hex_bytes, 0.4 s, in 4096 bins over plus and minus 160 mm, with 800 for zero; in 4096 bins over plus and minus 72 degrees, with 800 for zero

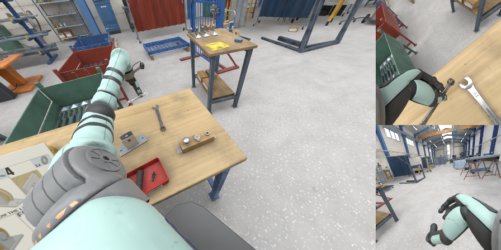R 481 337 137, -18 62 77, 97 0 23, 17, tips 14 19 91, 14 60 92, 5 36 62. L -300 404 599, 28 87 -41, 44 -50 -75, 0, tips 14 -34 104, 21 -44 105, 5 -42 105. Base. Head 37 43. Camera 511, -5 75 66, 100 7 0

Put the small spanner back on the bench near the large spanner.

800800800800800800C8F8008008008008008008008008006917289128197FA82BFFF800800800800800800800800800800800800800800
